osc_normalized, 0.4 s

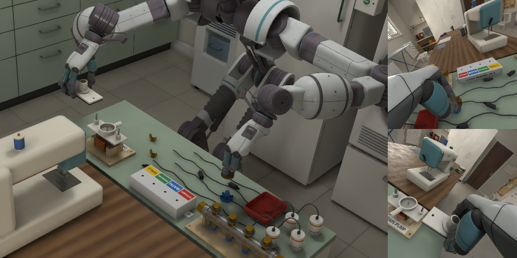R 803 -72 150, 3 0 -100, 100 6 3, 52, tips 22 22 153, 29 94 155, 6 94 155. L 680 508 102, 4 -16 -99, -97 -24 0, 1, tips 22 -43 152, 24 -74 155, 9 -56 79. Base. Camera 1897 1350 1211, -64 -53 -55, -68 72 10

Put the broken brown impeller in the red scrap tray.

[0.000, 0.000, 0.000, 0.000, 0.000, 0.000, 0.37, 0.000, 0.000, 0.000, 0.000, 0.000, 0.000, 0.000, 0.000, 0.000, -0.159, 0.517, -0.111, -0.003, -0.014, 0.104, 1.00, 0.000, 0.000, 0.000, 0.000, 0.000, 0.000, 0.000, 0.000, 0.000, 0.000, 0.000, 0.000]
